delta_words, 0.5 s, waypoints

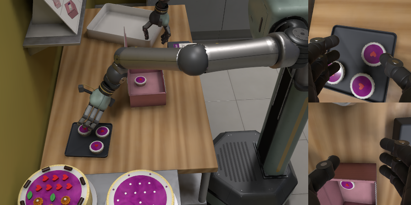R -11 1041 1412, -18 98 0, 98 18 5, 59, tips 0 -39 145, 23 37 146, 0 37 147, -23 38 146. L -283 1070 928, -57 78 -25, -10 24 97, 59, tips 0 39 145, 23 -37 147, 0 -37 146, -23 -38 147. Base. Camera 1992, -1 73 69, 100 2 0

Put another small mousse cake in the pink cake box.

R right 0 open 1t500500500i500501500m500501500r500500500 L left 25 down 20 away 15 ccw 2 open 1t500500500i500499500m500499500r500500500 B500500500
